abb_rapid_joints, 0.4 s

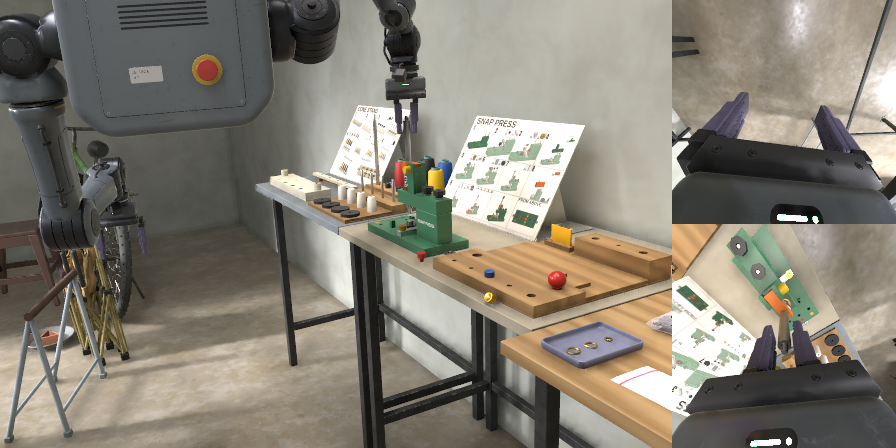R joints 144 9 133 118 23 28 160, 346 -514 1082, -1 0 -100, 22 97 0, 26. L joints 6 0 -4 95 2 -101 2, 469 220 821, 0 0 -100, 0 100 0, 94. Torso joints 479. Base. Camera -1126 -71 1268, 95 -16 -26, -19 -98 -7
T_ROB_R: MoveAbsJ [143.6,9.0,133.0,118.5,23.1,28.0,160.0], vmax, fine, tool0;
T_ROB_R: g_MoveTo 26.3;
T_ROB_L: MoveAbsJ [6.5,0.0,-4.2,95.0,2.4,-101.4,1.8], vmax, fine, tool0;
T_ROB_L: g_MoveTo 94.0;
Set_torso [479.3];
Set_base [0.0,0.0,0.0];

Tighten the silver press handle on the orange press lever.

T_ROB_R: MoveAbsJ [141.5,7.1,131.0,118.4,26.9,27.5,142.7], vmax, fine, tool0;
Set_base [-0.1,0.0,0.0];
